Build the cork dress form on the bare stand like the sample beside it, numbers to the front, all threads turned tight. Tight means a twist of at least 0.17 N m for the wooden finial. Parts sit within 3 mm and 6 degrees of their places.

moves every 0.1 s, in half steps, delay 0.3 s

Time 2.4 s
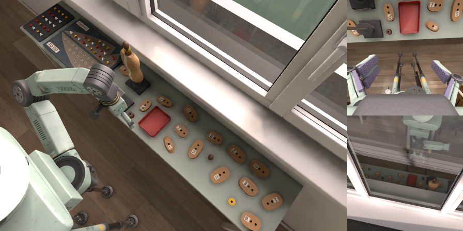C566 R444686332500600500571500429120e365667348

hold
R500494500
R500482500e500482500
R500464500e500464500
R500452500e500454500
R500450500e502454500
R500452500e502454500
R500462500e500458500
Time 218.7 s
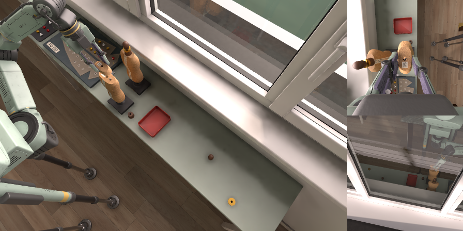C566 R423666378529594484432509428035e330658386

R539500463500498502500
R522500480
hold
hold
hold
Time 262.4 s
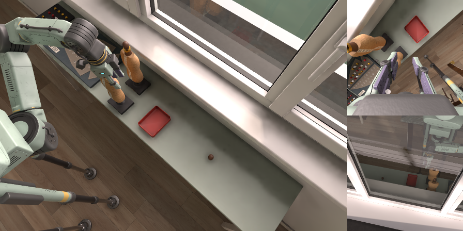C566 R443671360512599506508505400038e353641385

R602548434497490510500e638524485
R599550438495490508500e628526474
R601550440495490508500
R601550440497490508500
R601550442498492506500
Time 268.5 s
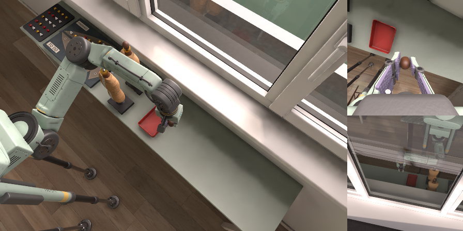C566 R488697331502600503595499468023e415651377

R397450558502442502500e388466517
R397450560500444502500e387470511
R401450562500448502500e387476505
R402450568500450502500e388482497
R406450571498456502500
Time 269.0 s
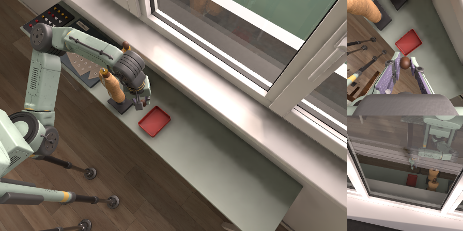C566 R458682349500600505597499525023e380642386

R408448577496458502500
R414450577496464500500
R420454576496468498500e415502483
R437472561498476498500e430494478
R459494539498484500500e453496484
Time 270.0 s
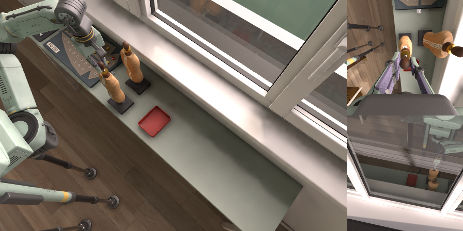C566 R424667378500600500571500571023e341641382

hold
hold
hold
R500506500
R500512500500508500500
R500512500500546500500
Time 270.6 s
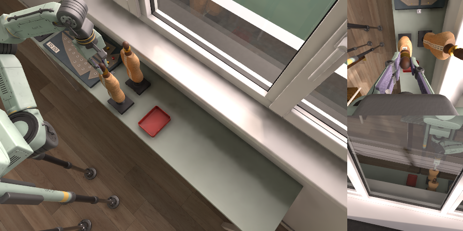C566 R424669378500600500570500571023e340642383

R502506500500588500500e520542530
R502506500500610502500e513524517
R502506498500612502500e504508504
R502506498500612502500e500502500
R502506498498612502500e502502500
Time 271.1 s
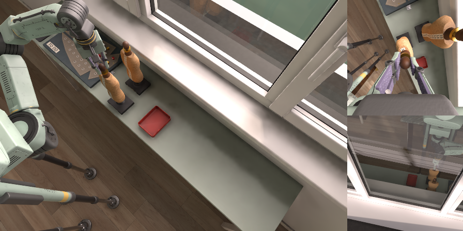C566 R424670378500600500597500525023e343648387

R502506498498612502500e504506504
R502506498500614502500e502502502
R502506498500614502500e500500500
R500506498500614502500e500500500
R500506498500612502500e500502502
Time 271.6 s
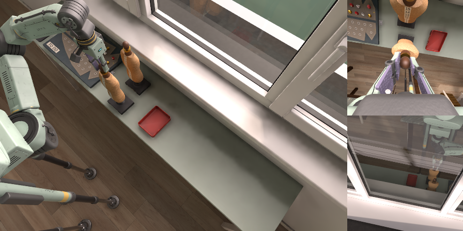C566 R424670378500600500572500430023e343648387

R500506498500614502500e498496498
R500506498500612502500e500500500
R500506498500614502500e502504502
R500506498500614502500e500504502
R500506498500616502500e496498498
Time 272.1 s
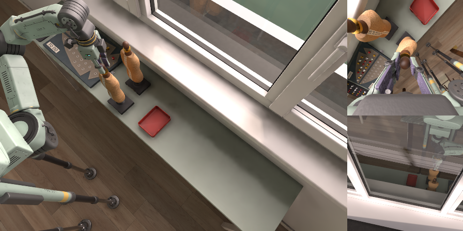C566 R425670377500600500486500401023e343648387

R498506498500612502500e496498498
R498506500500612502500e500508504
R498506500500612502500e498504502
R500506500498614502500e498502500
R500506500498612502500e498500500
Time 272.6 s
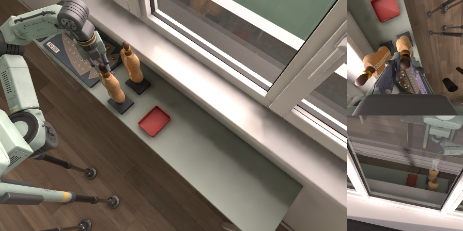C566 R424671377500600500407500462023e343648387

R500506500500612502500e500502502
R500506500500614502500e498498498
R500506500500614502500e506510506
R500506500500612502500e517528517
R500506502500608502500e517524515
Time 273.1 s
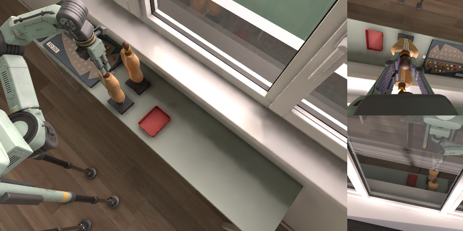C566 R424671377501600500420501561023e343649387

R502506500500570502500
hold
hold
hold
R502506500502502502510
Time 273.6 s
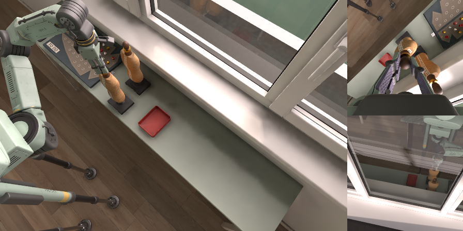C566 R424671377501600499489501599023e345653389

hold
hold
R500502500500500500500
hold
hold
R500500500500474500500e487478487
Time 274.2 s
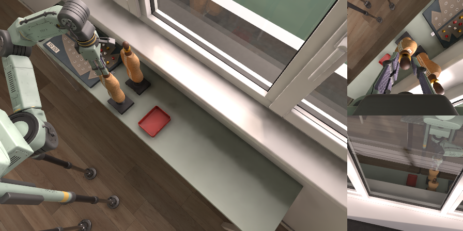C566 R424671378500600500490500600033e346653390

R502500498500428500500
R502498498500396500500e471440460
R502498500500384498500
R500500502502380498500e484468475
R500500500502382498500e494492494
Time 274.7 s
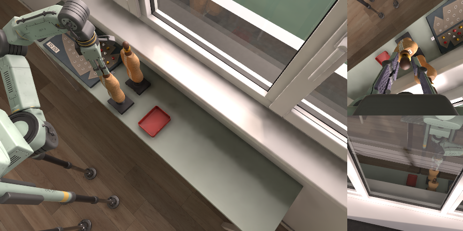C566 R424671377500600500466500594033e343649387

R500500500500382498500e500500500
R500500500500380500500e500502502
R500500500500382500500e502502502
R500500500500384500500e500502502
R500500500500384498500e500502500
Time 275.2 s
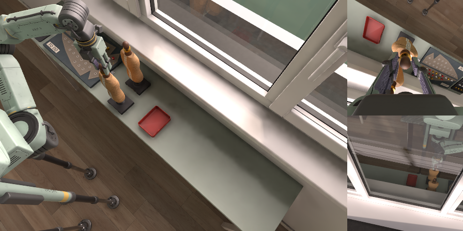C566 R424671377500600500401500514033e339641381

R500500500500384498500e498500500
R500500500500384500500e502506504
R500500500500380500500e504506504
R500500500500380500500e502502502
R500500500500384500500e498498500
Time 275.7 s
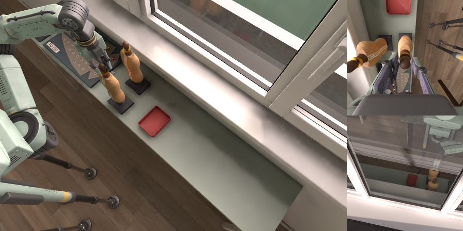C566 R424671377500600500441500419033e339641382

R500500500500384500500e500498500
R500500500502380500500e500500500
R500500500502380500500e500502500
R500500500500380498500e500504502
R500500500500382498500e498502502
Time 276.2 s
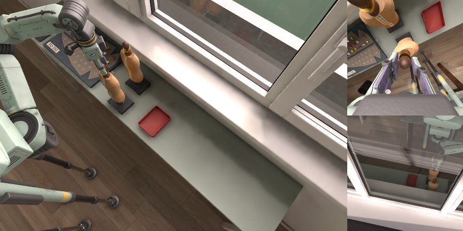C566 R424671377500600500545500411033e340642382

R500500500500384500500e498498500
R500502500500384500500e498498498
R500500500500382498500e498498498
R500500500500382498500e498500498
R500500500500384500500e500498498
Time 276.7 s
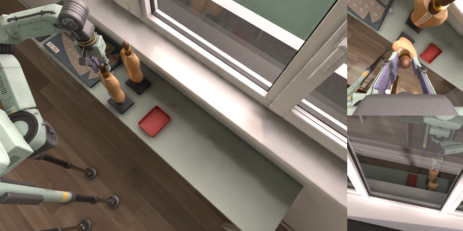C566 R424671377500600500600500499033e340642382

R500500500500410500480e498494496
R500500500500454500500
hold
hold
R500500498500500500500
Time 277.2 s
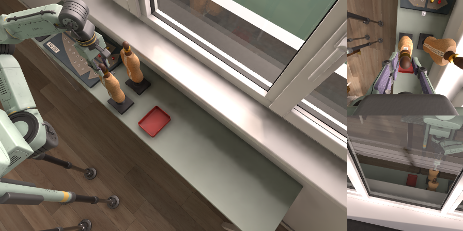C566 R424671377500600500549500587030e339640381

hold
hold
hold
R500500498500528500500
R500500498500576500500
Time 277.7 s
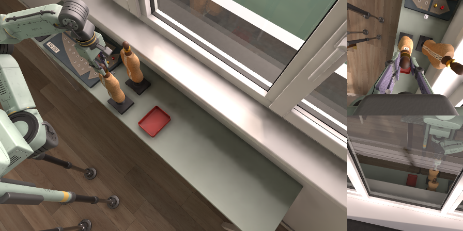C566 R424671378500600500547500588023e339640381

R500500498500610502500e527554540
R500500500500618502500e520532524
R500500498500620502500e507512509
R500500500500622502500e502500500
R500500500500620502500e500496498
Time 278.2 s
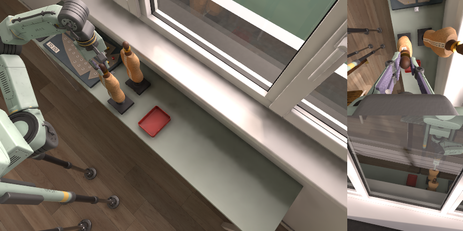C566 R424671378500600500588499548023e343649387

R500500500500620502500e502496498
R500500500500620504500e504496498
R500500500502618504500e504498500
R500500500502620502500e504498500
R500500500502618502500e504498500
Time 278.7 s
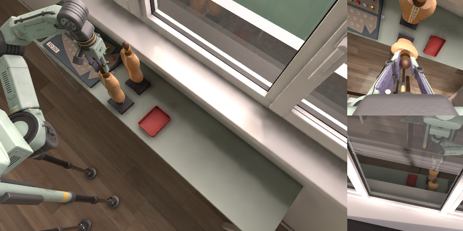C566 R424671377501600500587499451023e342649387

R500500500502620502500e504498500
R500500500502618502500e502496498
R502500500502620502500e500494498
R502500500502620500500e500494498
R502500500502620500500e498496498
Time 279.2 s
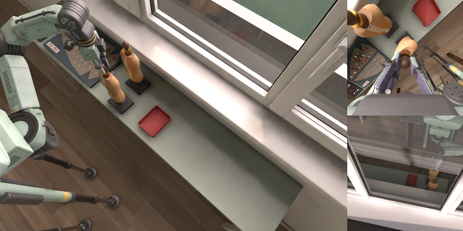C566 R424671377500600499495499400023e343649387

R502500500500618500500e500500500
R502500500500618500500e500502500
R502500500500622500500e500504502
R502500498500622500500e500500500
R502500498500618500500e498498500
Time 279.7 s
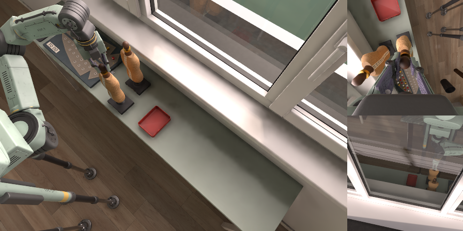C566 R424671378500600500405500470023e343649387

R500500498500620500500e498498498
R500500498500620500500e504506504
R500500498500622502500e509516511
R500500498500622502500e515522515
R500500498500592500500e511516509
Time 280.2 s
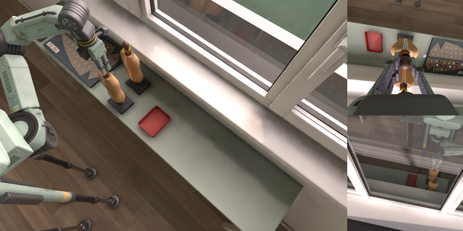C566 R424671378500600500431500573023e343649387

R500500498500546500500
hold
hold
R500500498500500500510
hold
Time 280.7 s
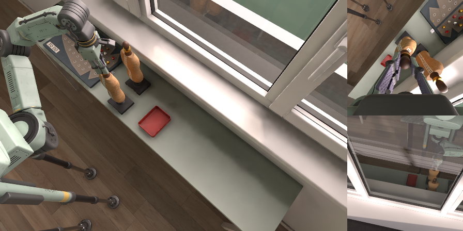C566 R424671378500600500501500600023e345653390

hold
hold
R500500500500490500500
R500500500500450500500e483468481
R500500500500406500500e471444464
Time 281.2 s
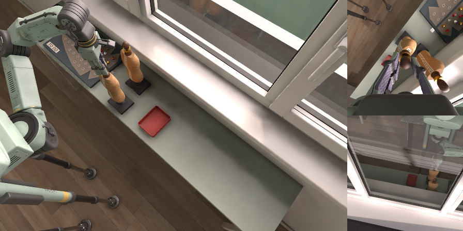C566 R424671377500600500502500600033e345653390

R500498500500386500500e467436455
R500500500500382498500e480460470
R500500500500382498500e491486489
R500500500500378498500e496498498
R500500500500380500500e502506504
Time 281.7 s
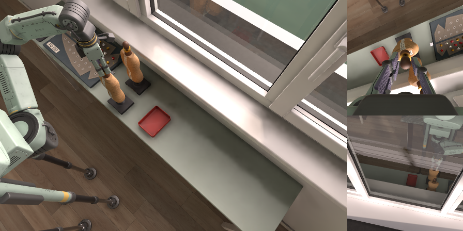C566 R424671377500600500446500584033e341643383

R500500500500380500500e504506504
R500500500500382498500e500504502
R498500500500380498500e498498498
R498500500500378500500e498496496
R500500500500380500500e500496498
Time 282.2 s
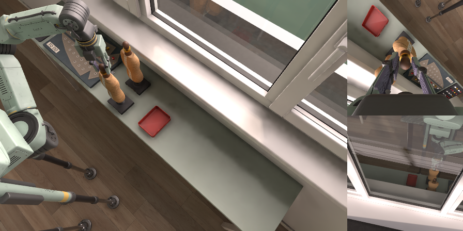C566 R424671377500600500401500488033e340642382

R502500500500380500500e500498500
R500500500500380500500e502500500
R500500500500382500500e502502500
R500500500502382500500e502506504
R500500500502380500500e502504504
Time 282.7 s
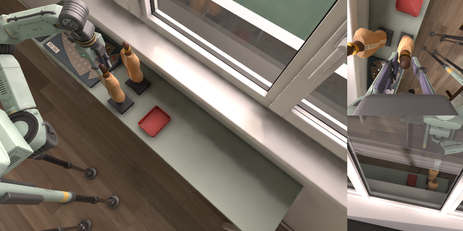C566 R424671377500600500467500405033e339641382

R500500500500380498500e500502502
R500500500500380498500e498500500
R500500500500380498500e498498498
R500500500500380500500e498496496
R500500500500378500500e500496498
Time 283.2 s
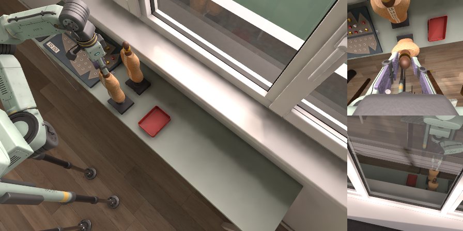C566 R424671377500600500570500428033e340642382

R500500500500380500500e500498500
R500500500500380498500e500502502
R500500500500380498500e502506504
R500500500500388500480e500500500
R500500500500430500500
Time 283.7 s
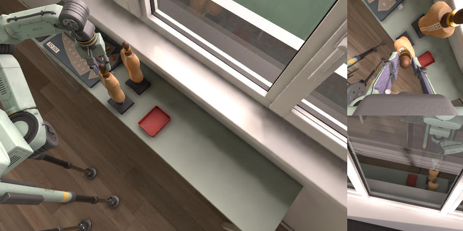C566 R424671377500600500591500542033e339641382

hold
hold
R500500500500500500500
hold
hold
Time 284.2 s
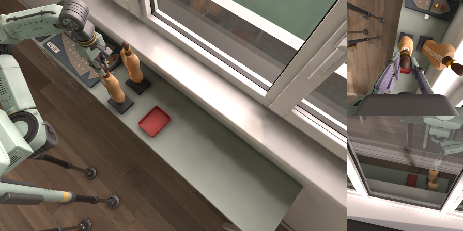C566 R424671378500600500547500588023e339641381

hold
R500500498500508500500
R500500498500550500500
R500500498500596500500
R500500500500618502500e523546534
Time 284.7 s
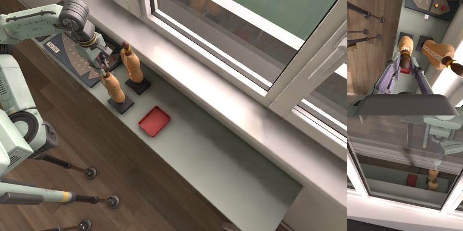C566 R424671378500600500547500588023e339640381

R500500500500622502500e511520513
R500500500500620502500e504504502
R500500500500620502500e502502502
R500500500500620502500e502500502
R500500500500618502500e504498500
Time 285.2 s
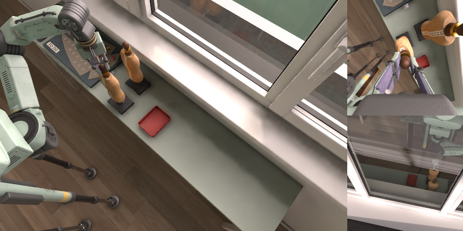C566 R424672377501600500598499517022e343649387

R500500500500620502500e502498498
R500500500500618502500e502496498
R500500500502620502500e502494498
R500500500502622502500e502494498
R500500500502622502500e502496498
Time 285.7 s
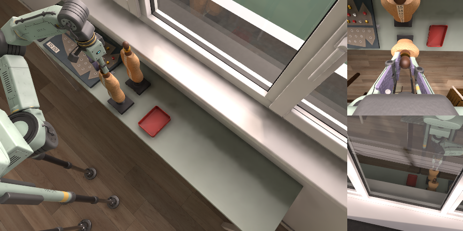C566 R424672377501600500567499426022e343650387

R502498500502620502500e504498500
R502498500502618502500e504498500
R500500500500620500500e502500500
R500500500500618500500e502500500
R500500498500620502500e500496498
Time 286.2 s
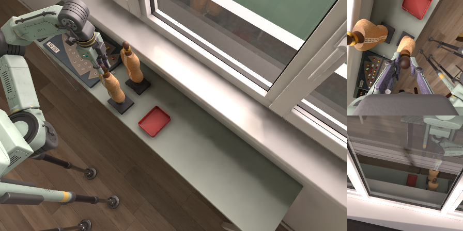C566 R424672378500600500453500412022e343649387

R500500498500620502500e500494498
R500500498500620502500e500496498
R500500498500618502500e502498500
R500500498500620502500e502500500
R500500498500622502500e500500500
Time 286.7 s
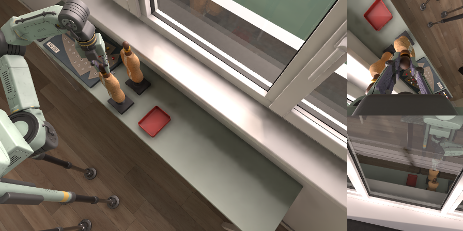C566 R424672378500600500400500492022e343649387

R500500498500620502500e504502502
R500500498500618502500e515522515
R500500498500610502500e517524515
R500498498500570500500
R500498498500528500500
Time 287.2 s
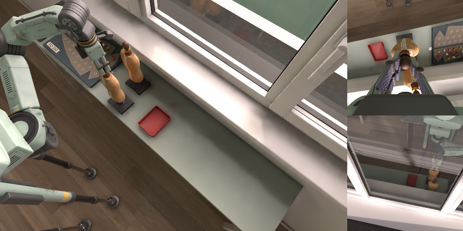C566 R424672378500600500449500586022e343650388

Re500494498
hold
hold
R500498498500500500510
hold
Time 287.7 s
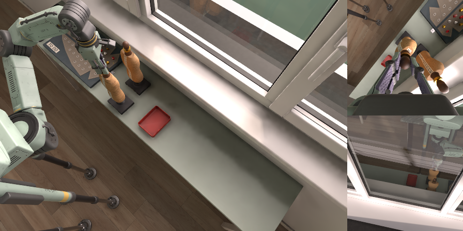C566 R424672378500600500500500600022e345653390

hold
hold
R500502500500490500500
R500502500500450500500e483474483
R500500500500406500500e471448466
